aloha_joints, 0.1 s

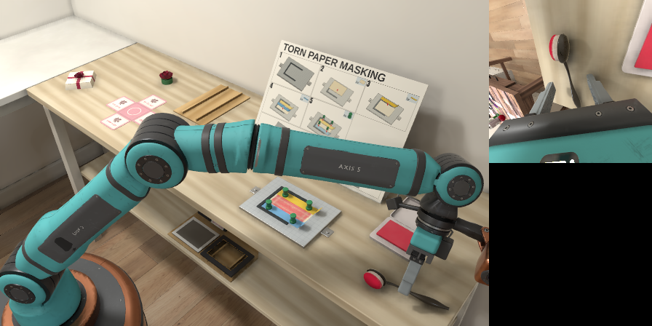R joints 46 40 58 -22 97 25, 629 -718 33, -44 -7 -90, 84 31 -44, 61. Camera 37 -980 808, 47 62 -63, 78 -63 -4
[0.811, 0.690, 1.017, -0.378, 1.688, 0.429, 0.55]

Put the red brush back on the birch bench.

[0.803, 0.704, 0.903, -0.375, 1.780, 0.401, 0.84]
